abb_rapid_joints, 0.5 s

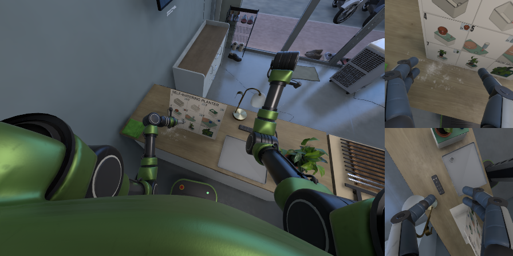R joints 4 38 93 155 104 7, 629 -337 406, -24 -16 -96, -86 49 14, 52, tips 0 -35 145, 12 34 147, -12 34 147. L joints 13 -8 111 47 -82 66, 529 214 193, 58 1 -82, 0 -100 -1, 114, tips 0 66 145, 12 -65 147, -12 -65 146. Torso joints 719. Base. Head 11 62. Camera 95 -3 956, 46 10 -88, 19 -98 -1
T_ROB_R: MoveAbsJ [3.7,37.6,93.4,154.7,103.8,7.2], vmax, fine, tool0;
T_ROB_R: g_MoveTo 51.8;
T_ROB_R: Set_thumb [0.0,-35.0,145.5];
T_ROB_R: Set_index [11.5,33.8,146.7];
T_ROB_R: Set_middle [-11.5,34.1,146.6];
T_ROB_L: MoveAbsJ [12.7,-8.0,110.9,47.0,-81.8,66.2], vmax, fine, tool0;
T_ROB_L: g_MoveTo 114.2;
T_ROB_L: Set_thumb [0.0,66.4,145.0];
T_ROB_L: Set_index [11.5,-65.0,146.6];
T_ROB_L: Set_middle [-11.5,-64.6,146.5];
Set_torso [718.8];
Set_base [0.0,0.0,0.0];
Set_head [11.1,62.0];

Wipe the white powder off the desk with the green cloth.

T_ROB_R: MoveAbsJ [3.9,37.4,93.9,154.9,103.9,6.9], vmax, fine, tool0;
T_ROB_R: g_MoveTo 52.0;
T_ROB_R: Set_thumb [0.0,-35.2,145.5];
T_ROB_R: Set_index [11.5,33.7,146.8];
T_ROB_R: Set_middle [-11.5,34.3,146.6];
T_ROB_L: MoveAbsJ [12.4,-8.3,111.3,46.9,-81.7,66.5], vmax, fine, tool0;
T_ROB_L: g_MoveTo 114.5;
T_ROB_L: Set_thumb [0.0,66.6,145.0];
T_ROB_L: Set_index [11.5,-65.4,146.5];
T_ROB_L: Set_middle [-11.5,-64.9,146.4];
Set_base [28.9,128.3,6.5];
